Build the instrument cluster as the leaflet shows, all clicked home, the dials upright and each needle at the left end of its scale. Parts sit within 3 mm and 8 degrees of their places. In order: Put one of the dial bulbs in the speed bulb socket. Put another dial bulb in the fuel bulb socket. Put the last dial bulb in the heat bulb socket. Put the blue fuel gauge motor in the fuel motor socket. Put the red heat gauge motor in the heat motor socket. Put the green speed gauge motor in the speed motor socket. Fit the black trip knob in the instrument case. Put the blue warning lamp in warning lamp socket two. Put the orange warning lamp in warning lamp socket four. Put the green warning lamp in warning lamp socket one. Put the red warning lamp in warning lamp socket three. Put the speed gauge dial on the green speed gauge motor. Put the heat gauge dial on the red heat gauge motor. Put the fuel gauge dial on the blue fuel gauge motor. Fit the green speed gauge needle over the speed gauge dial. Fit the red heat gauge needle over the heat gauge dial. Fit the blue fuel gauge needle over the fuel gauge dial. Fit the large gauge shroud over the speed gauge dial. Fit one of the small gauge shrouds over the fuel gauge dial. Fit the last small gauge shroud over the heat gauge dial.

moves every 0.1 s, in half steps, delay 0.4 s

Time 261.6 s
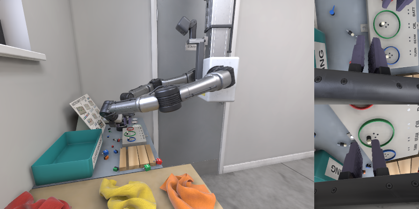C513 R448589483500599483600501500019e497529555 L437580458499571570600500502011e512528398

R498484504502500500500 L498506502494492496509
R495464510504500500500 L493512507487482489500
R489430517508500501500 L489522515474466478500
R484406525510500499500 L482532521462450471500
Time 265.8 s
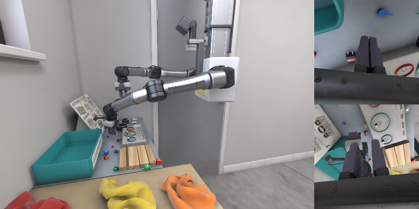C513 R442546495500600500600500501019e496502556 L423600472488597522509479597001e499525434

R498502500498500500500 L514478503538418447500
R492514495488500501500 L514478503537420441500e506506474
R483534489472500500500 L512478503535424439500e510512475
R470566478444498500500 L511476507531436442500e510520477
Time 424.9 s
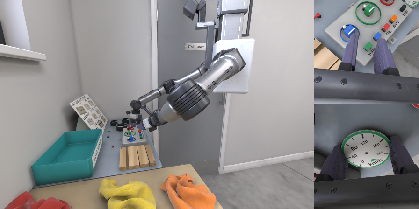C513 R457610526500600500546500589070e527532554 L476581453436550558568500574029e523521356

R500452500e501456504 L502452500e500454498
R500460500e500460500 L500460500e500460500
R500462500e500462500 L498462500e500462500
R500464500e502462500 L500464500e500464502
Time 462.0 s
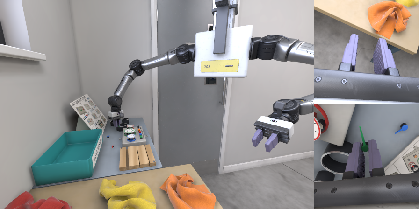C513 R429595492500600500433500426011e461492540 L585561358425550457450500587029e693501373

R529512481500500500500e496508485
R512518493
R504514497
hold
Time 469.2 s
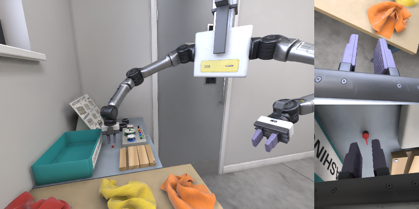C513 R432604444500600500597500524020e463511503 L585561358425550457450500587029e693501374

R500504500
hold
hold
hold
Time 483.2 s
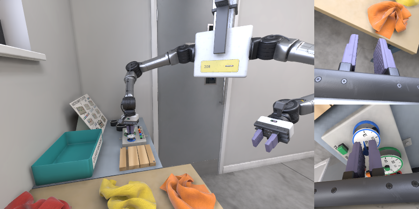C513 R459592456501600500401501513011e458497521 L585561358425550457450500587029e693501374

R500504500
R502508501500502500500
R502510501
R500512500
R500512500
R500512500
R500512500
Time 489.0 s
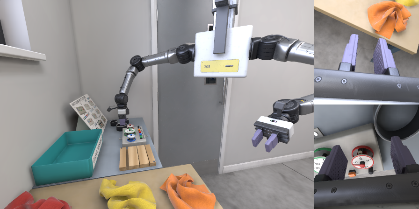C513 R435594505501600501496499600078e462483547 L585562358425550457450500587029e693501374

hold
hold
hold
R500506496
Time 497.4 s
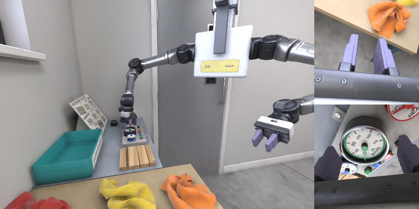C513 R450591482500600500554500584093e461487541 L585561358425550457450500587029e693501374

R423510605500500500500
R425510606
R426510607500500500500
R424510608
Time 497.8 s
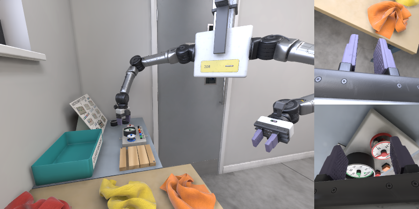C513 R435592503500600500554500584068e463483547 L585562358425550457450500587029e693501374

R431512598
R441516580
R460520556
R479518530
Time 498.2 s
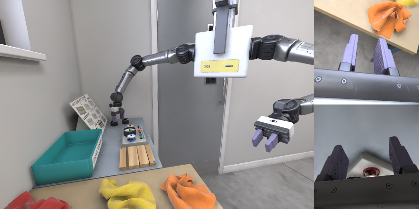C513 R421594522501600500554500584068e463483549 L585561358425550457450500587029e693501373

R493514510
R499506502500500500500
R500502500
hold
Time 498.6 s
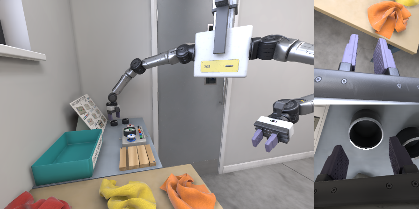C513 R408597539500600500554500584068e463492545 L585562358425550457450500587029e693501374

hold
R501498498
R501494498
R498496499
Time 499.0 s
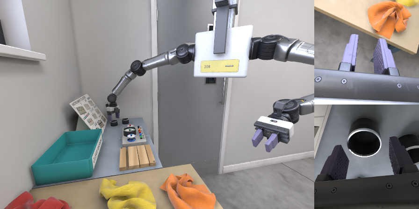C513 R407598540501600500554500584068e463493545 L585562358425550457450500587029e693501374

R496504498
R497524496
R500540496e500540471
R502542496
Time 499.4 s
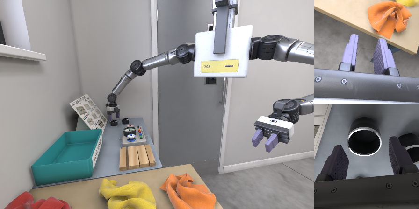C513 R407597540501600500554500584068e463492545 L585562358425550457450500587029e693501374

R499528497499500502460
R499516502502500501460
R499504502502500501460
R498500499500500500500
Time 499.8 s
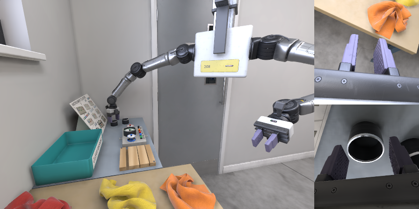C513 R407603539501600500554500584068e464497542 L586562358425550457450500587029e693501374

R500498500500500500460
R500500500500500500490
R500500500500500500490
R500500500500500500490
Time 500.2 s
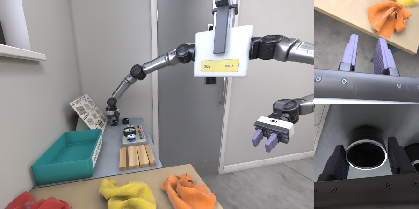C513 R407606539500600500554500584059e464501540 L585562358425550457450500587029e693501374

hold
R500500500
hold
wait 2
R500486500
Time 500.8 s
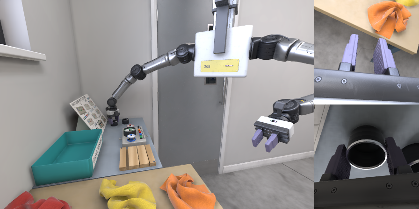C513 R407606539500600500554500584058e464501540 L585562358425550457450500587029e693501374

R501470498
R502446496
R510432485
R525436457
R545454426
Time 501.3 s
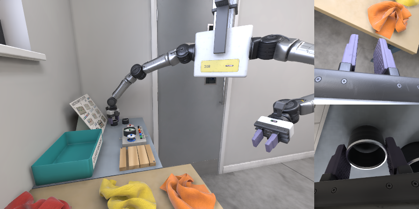C513 R407604539500600500554500584058e464500540 L586561358425550457450500587029e693501374

R562472399
R571480385
R571482381
R571482381
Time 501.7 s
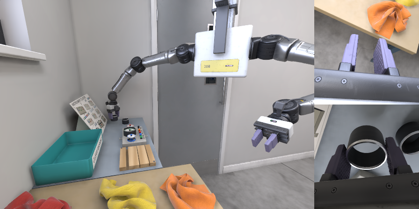C513 R410592533500600501554500584058e463486547 L585562358425550457450500587029e693501374

R572484384
R572484384
R572484382
R572482379
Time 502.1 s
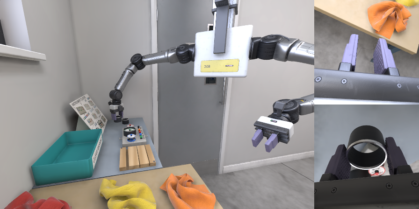C513 R425587510500600501554500584058e463480549 L585562358425550457450500587029e693501374

R572484382e485530448
R570484383e484528441
R566490390
R560502403
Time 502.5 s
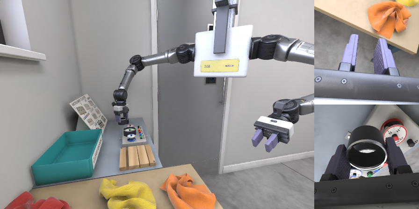C513 R440584487500600501554500584058e462483545 L585562358425550457450500587029e693501374

R545526430
R524546460
R509550486
R502538496
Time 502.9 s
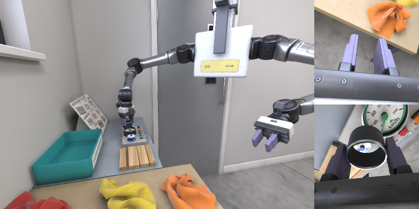C513 R456581461500600501554500584058e458491530 L585561358425550457450500587029e693501374

R499520502
hold
hold
hold
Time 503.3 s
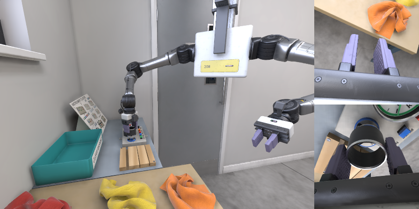C513 R459589456500600501554499584058e459497524 L585562358425550457450500587029e693501374

R502500501
R503504499
R503508499
R501510498
R500512500
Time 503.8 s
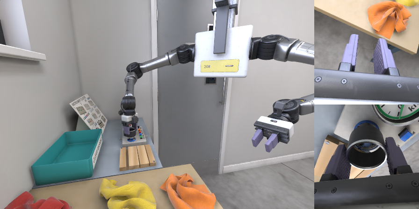C513 R459591456500600500554500584058e459498523 L585562358425550457450500587029e693501374

R500512500
R500512500
R500512500
R500512500
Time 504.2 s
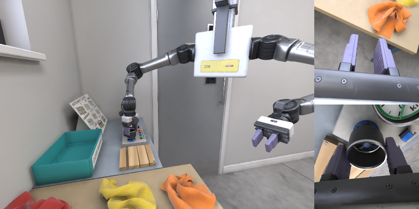C513 R459592456500600500554500584058e459499523 L585562358425550457450500587029e693501374

R500512500
R500512500
R500512500
R500512500
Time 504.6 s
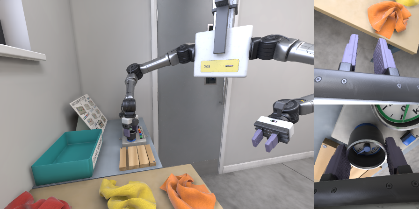C513 R459595456500600500554499584058e459500522 L585562358425550457450500587029e693501374

R502512501
R504510502
R505512503
R507516503
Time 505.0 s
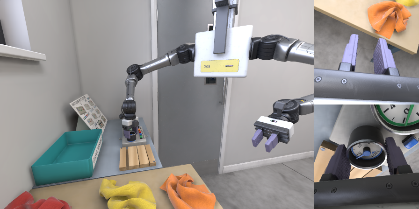C513 R459598456500600500554499584058e460502521 L585562358425550457450500587029e693501374

R511520505
R512526508
R514530509
R515532510
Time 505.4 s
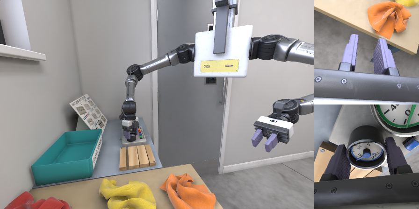C513 R459598456500600500554500584058e460502521 L585562358425550457450500587029e693501374

R517536510
R506502501500500500500
hold
hold
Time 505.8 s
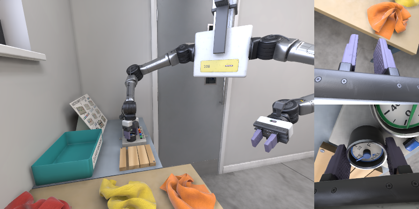C513 R459599456499600500554501584058e460503521 L585562358425550457450500587029e693501374

hold
hold
hold
R502500501
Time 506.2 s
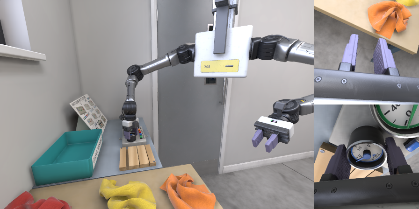C513 R459599456499600499554501584058e460503521 L585562358425550457450500587029e693502374

hold
hold
hold
R502500501500500500510
hold
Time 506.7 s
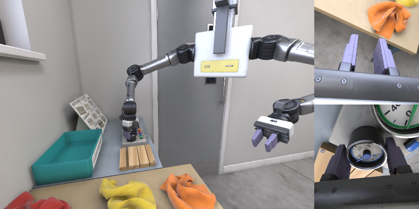C513 R459599456499600500554501584058e460503521 L585561358425550457450500587029e693501374

hold
hold
hold
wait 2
R502492501
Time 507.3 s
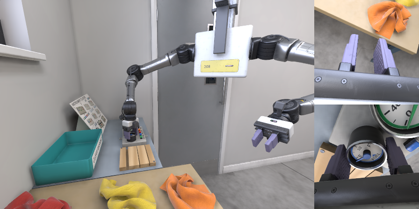C513 R459599456499600500554501584063e460503521 L585561358425550457450500587029e693501374

R504478502
R503456504
R497440510
R488444534501502498500
R479462563501506498500
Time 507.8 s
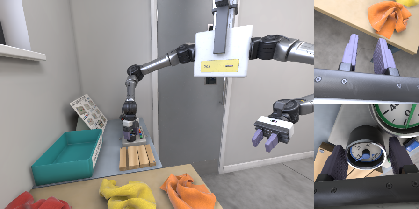C513 R460598456499600500554501584068e460502522 L585562358425550457450500587029e693501374

R472488595501510498500
R468504613500512500500
R462512624500514500500
R462514626500514500500
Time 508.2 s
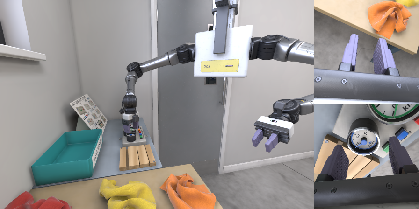C513 R459588459499600500554501584068e459496527 L585561358425550457450500587029e693501374

R461514623500512500500
R461512623500512500500
R462512626501512498500
R462512626501514498500
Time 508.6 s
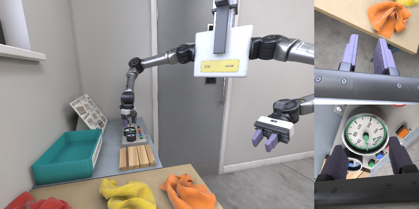C513 R452588481500600500561500579068e461487541 L585562358425550457450500587029e693501374

R462514624500514500500
R462512624500512500500
R462512626502512501500
R461512623502512501500
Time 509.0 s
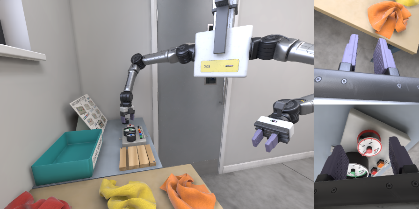C513 R443591509501600500569500573068e464477553 L585561358425550457450500587029e693501374

R466516608500512500500
R473520589500510500500
R484522557
R493518528
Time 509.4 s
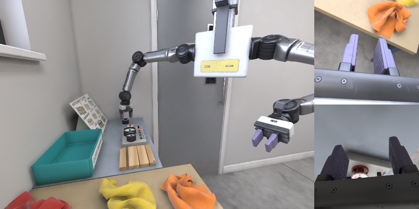C513 R436593532501600500574500567068e466474555 L585562358425550457450500587029e693501374

R498510508
R499504502
hold
hold
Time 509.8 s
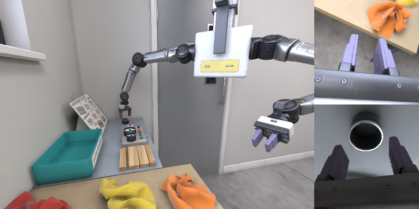C513 R430596550500600500579500562068e466477555 L585562358425550457450500587029e693501374

hold
hold
R500496500
R500494500
R498496499
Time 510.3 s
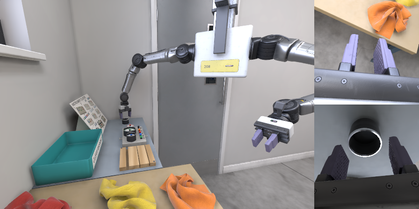C513 R429598551500600500579500562068e466478554 L585562358425550457450500587029e693501374

R496504498
R496524498
R499542497
R501544498
R500530500499500502460
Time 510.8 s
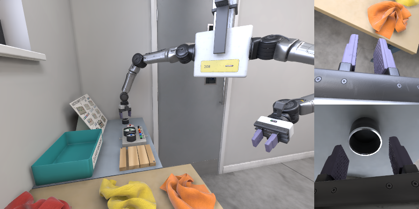C513 R429597551500600500579500562068e466478555 L585562358425550457450500587029e693501374

R497514501499502502460
R497504501500500500460
R500500500500500500460
R500500500500500500490
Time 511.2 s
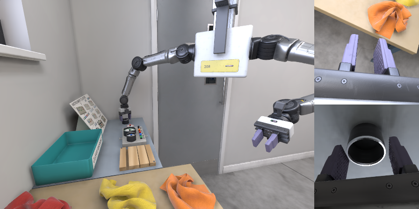C513 R429605551501600500579499562068e465484552 L586561358425550457450500587029e693501374

R500500500500500500490
R500500500500500500490
hold
hold
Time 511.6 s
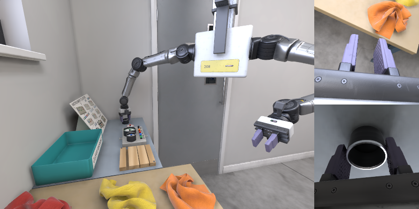C513 R429606551500600500579500561058e465486551 L585561358425550457450500587029e693501374

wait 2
R500492500
R501480498
R504464487
R509454471
R523454438500502500500
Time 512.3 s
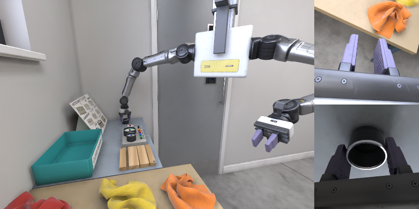C513 R429605551500600500579500561058e465486551 L585562358425550457450500587029e693501374

R535458408
R544462386500504500500
R545464379
R546464378500504500500
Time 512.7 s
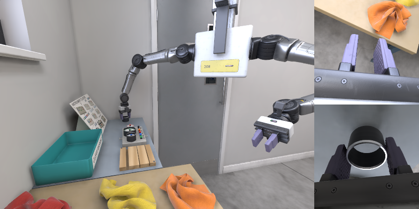C513 R431597545500600500579500561058e466477555 L585562358425550457450500587029e693501374

R546466378
R542472385498504499500
R537484400
R526506433
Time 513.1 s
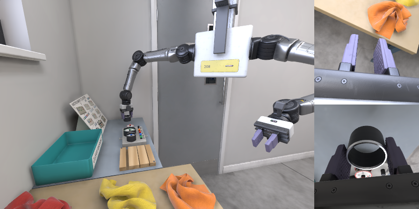C513 R439590524500600500580500560058e466473556 L585562358425550457450500587029e693501374

R516528463
R505532485
R502524496
R499512502
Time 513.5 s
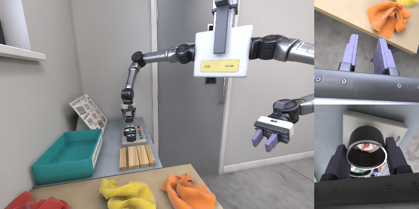C513 R448586501500600500581500558058e464477552 L585561358425550457450500587029e693501374

R499506502
hold
hold
hold
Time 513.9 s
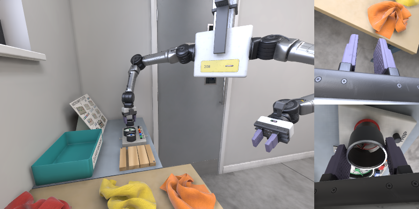C513 R449591499500600499582500558058e463481549 L585561358425550457450500587029e693501374

R502502501
R503506499
R501510498
R501510498
R500512500
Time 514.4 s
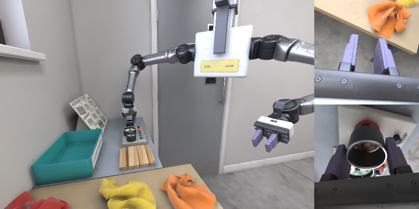C513 R449591499500600499581500558058e463482549 L585562358425550457450500587029e693501374

R499512502
R500512500
R500512500
R500512500
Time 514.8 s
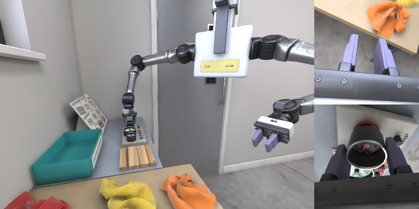C513 R449593499500600499581500558058e463483548 L585562358425550457450500587029e693501374

R500512500
R500512500
R500512500
R502510501
